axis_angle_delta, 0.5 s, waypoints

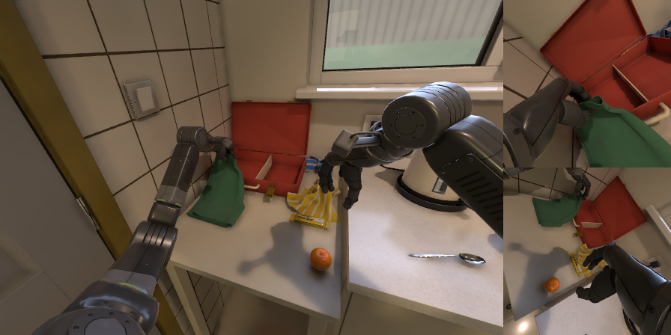R 489 181 1053, 0 0 -100, 49 87 0, 46, tips 15 17 124, 24 77 125, 6 78 125, -10 40 66, -21 39 60. L 567 634 967, 28 11 -95, -89 -34 -30, 2, tips 16 -41 122, 23 -58 125, 6 -57 124, -10 -43 56, -22 -42 51. Base. Head 42 25. Camera 117 66 1337, 62 61 -50, 67 -74 -7

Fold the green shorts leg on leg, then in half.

right position: 0.0 0.0 0.0; gripper: 4.6; thumb: 0.0 -0.1 0.0; index: 0.0 0.0 0.0; middle: 0.0 0.1 0.0; little: 0.0 0.0 0.0
left position: 3.6 1.4 0.1; rotation: 0.38 -0.93 -0.02 4.9; gripper: 0.0; thumb: 0.1 -1.3 -0.5; index: -0.1 0.8 -0.3; middle: 0.0 0.7 -0.3; ring: 0.0 0.0 0.0; little: 0.1 0.1 0.1
base: 0.0 0.0 0.0
head: -0.8 0.1
